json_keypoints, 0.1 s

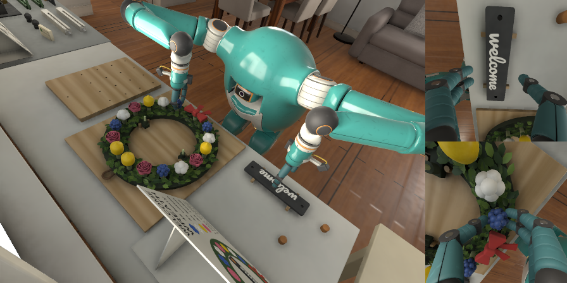R 374 -146 832, 0 0 -100, -85 -52 0, 28, tips 0 -22 144, 12 24 146, -12 23 146. L 338 319 844, -1 0 -100, 100 2 -1, 80, tips 0 49 146, 12 -48 147, -12 -48 147. Base. Camera 855 368 1413, -57 -37 -74, -68 71 16
{"right": {"points": [373.5, -146.0, 952.3, 394.0, -133.0, 832.4, 353.1, -158.1, 832.3], "thumb": [0.0, -21.7, 143.9], "index": [11.5, 23.7, 145.9], "middle": [-11.5, 22.9, 145.6]}, "left": {"points": [339.0, 319.0, 964.0, 388.0, 320.1, 843.6, 288.3, 318.6, 844.4], "thumb": [0.0, 48.8, 145.7], "index": [11.5, -47.9, 147.0], "middle": [-11.5, -47.9, 147.0]}, "base": [0.0, 0.0, 0.000]}

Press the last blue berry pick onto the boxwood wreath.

{"right": {"points": [374.8, -146.7, 942.4, 388.4, -137.8, 822.4, 360.3, -155.1, 822.5], "thumb": [0.0, 5.8, 131.3], "index": [11.5, -0.2, 137.0], "middle": [-11.5, 0.0, 137.4]}, "left": {"points": [340.3, 318.5, 964.1, 389.2, 319.7, 843.6, 289.3, 318.2, 844.5], "thumb": [0.0, 48.9, 145.6], "index": [11.5, -48.3, 147.0], "middle": [-11.5, -48.3, 147.0]}, "base": [0.2, 0.0, 0.000]}
